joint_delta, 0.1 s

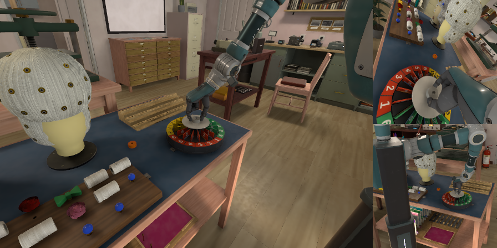R joints 56 118 -122 109 -139 -15 -150, 168 -502 91, 1 0 -100, 100 9 1, 16, tips 15 25 124, 15 66 125, 6 45 62, -10 42 56, -22 42 51. Torso joints 743. Base. Camera 272 102 414, -10 -86 -50, -100 9 4

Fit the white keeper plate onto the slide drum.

R513495487495504501493485t501516495i502485495m500500500r500500500l500500500 B500500500
